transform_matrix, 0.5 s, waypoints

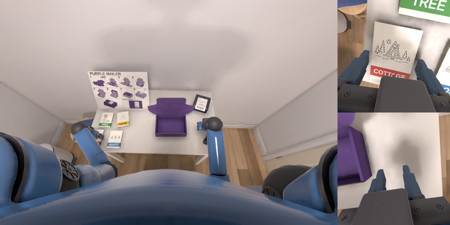R 439 -204 931, 34 1 -94, 3 -100 0, 36. L 386 530 832, 13 15 -98, 1 -99 -15, 94. Base. Camera 97 3 1699, 50 1 -86, 3 -100 0
right matrix: 0.939 0.026 0.344 0.439 0.025 -1.000 0.009 -0.204 0.344 0.000 -0.939 0.931; gripper: 0.036
left matrix: 0.991 0.014 0.132 0.386 -0.006 -0.989 0.149 0.530 0.133 -0.149 -0.980 0.832; gripper: 0.094
base: 0.000 0.000 0.000

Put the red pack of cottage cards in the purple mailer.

right matrix: 0.938 0.026 0.344 0.438 0.025 -1.000 0.010 -0.204 0.344 0.000 -0.939 0.931
left matrix: 0.990 0.024 0.137 0.390 0.019 -0.999 0.038 0.538 0.137 -0.035 -0.990 0.817; gripper: 0.085
